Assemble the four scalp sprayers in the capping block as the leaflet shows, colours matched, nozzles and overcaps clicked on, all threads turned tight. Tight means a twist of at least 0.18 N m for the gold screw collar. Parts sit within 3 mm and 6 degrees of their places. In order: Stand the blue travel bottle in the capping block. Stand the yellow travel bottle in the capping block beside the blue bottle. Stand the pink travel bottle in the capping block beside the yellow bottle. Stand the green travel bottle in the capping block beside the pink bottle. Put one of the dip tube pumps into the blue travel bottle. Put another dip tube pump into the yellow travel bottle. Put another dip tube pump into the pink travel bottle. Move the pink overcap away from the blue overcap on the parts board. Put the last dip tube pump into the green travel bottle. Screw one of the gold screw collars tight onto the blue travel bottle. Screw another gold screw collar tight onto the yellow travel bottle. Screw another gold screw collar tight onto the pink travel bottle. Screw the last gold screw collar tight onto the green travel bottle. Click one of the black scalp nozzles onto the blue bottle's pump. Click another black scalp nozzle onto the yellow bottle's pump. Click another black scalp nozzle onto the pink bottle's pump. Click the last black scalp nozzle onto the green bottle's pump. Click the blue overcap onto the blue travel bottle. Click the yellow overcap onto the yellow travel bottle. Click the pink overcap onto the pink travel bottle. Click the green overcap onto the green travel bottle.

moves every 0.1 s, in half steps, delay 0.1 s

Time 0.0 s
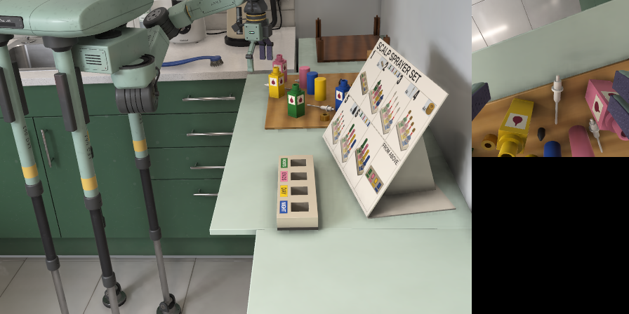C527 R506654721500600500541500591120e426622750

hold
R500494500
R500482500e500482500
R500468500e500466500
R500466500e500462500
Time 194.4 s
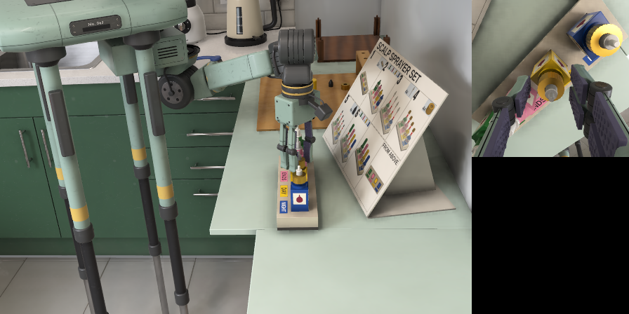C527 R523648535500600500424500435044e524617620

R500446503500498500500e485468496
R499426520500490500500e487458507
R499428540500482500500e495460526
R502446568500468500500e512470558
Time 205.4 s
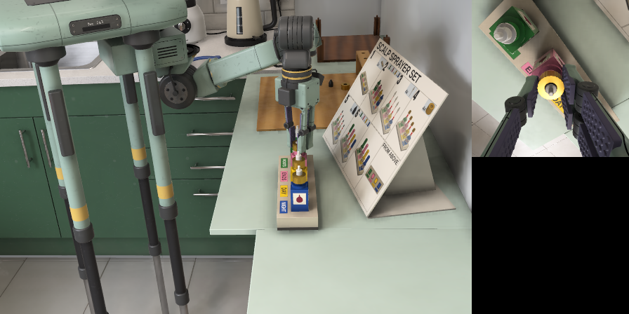C527 R524646552500600500559500419025e530616637

R503504500500612500500e499496502
R503504500498614499500e502504501
R503504500498612499500e500496503
R501504498498612499500e500498503
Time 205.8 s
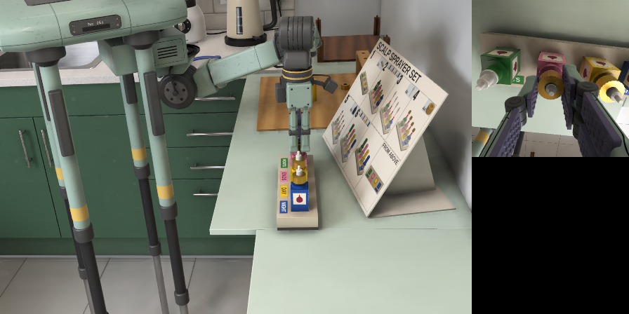C527 R524646552499600500482500402025e530615637

R501504498498610499500e503508500
R501504498498612499500e499496502
R501504498500604500500
R501504498500568500500
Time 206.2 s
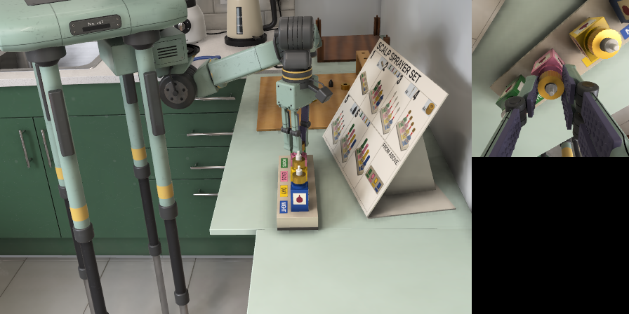C527 R524646552500600500418500443025e530615637

hold
hold
R500504500
R500504500500502500511
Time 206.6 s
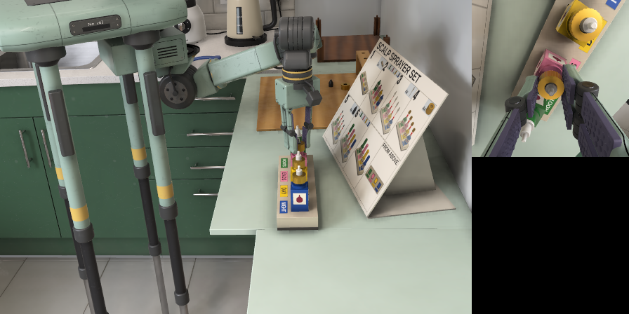C527 R524646552500600500408500461025e530616637

hold
hold
hold
R500500500500492500500e498490503
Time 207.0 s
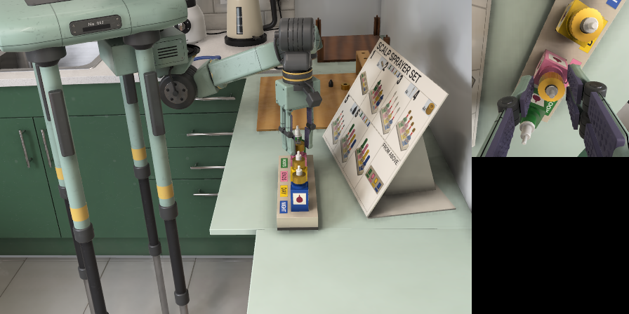C527 R524646552500600500408500461037e530616637

R500500500500450500500e495482509
R500500500500404500500
R500498500500380500500e493474509
R500500500500378500500
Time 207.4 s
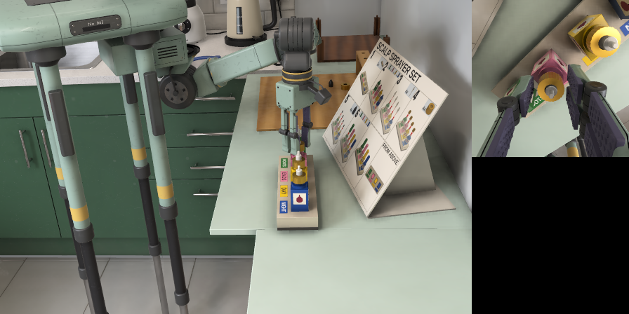C527 R524646552499600500434500425037e530613638

R502500501500376500500e488468511
R500500500500376500500
R500498500500374500500
R500500500500374500500e496490502
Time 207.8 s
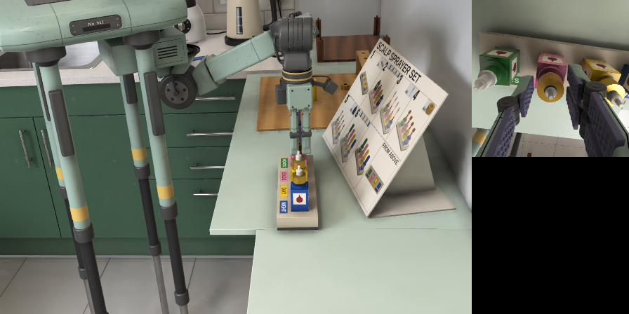C527 R524646552500600500529500404037e527606640

R500500500500376500500
R500500500500374500500e501502498
R500500500500376500500
R500500500500376500500e503506500
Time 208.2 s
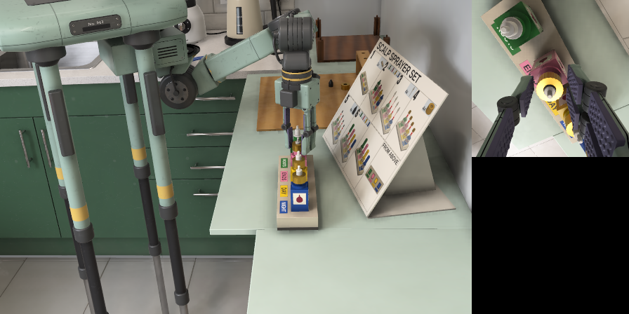C527 R524646552500600500593500462037e527606640

R502500501500374500500
R500500500500376500500e501506498
R500500500500376500500
R500500500499376502500e502504497
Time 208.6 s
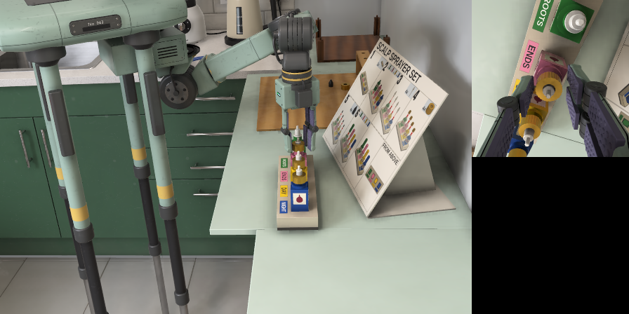C527 R524646552500600500587500550037e527606640

R500500500499376502500
R500502500500374500500e503504500
R500500500500376500500
R500500500500374500500e501502498
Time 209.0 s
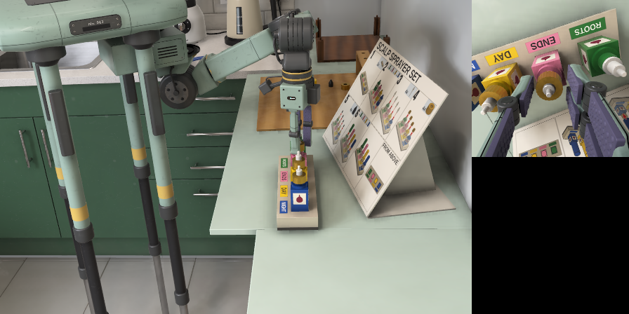C527 R524646552500600500527500596037e527606641

R500500500500376500500
R500500500500384500463e498500499
R500500500500426500500
R500500500500470500500
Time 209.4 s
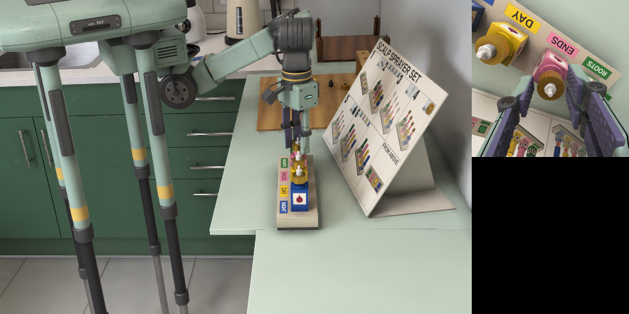C527 R524647552500600500443500582037e527606640

hold
R500500500500500500500
hold
hold
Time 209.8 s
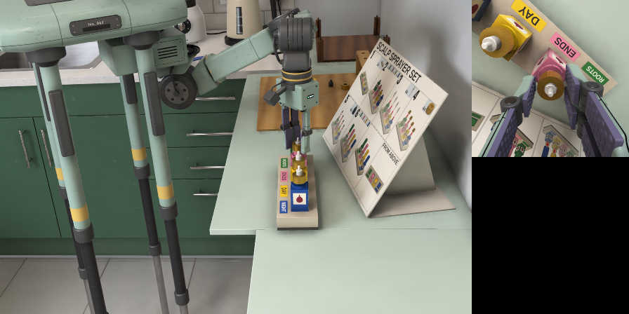C527 R524646552500600500441500581029e527605640

hold
hold
hold
R500500500500508500500
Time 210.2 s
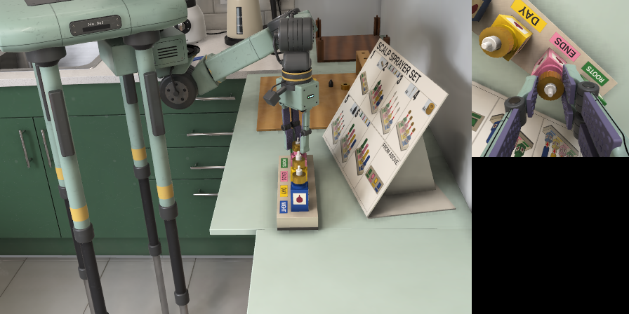C527 R524646552500600500442500581026e527605641

R500500500500550500500
R500500500500594500500
R500500500500620500500e513532490
R500500500500624500500
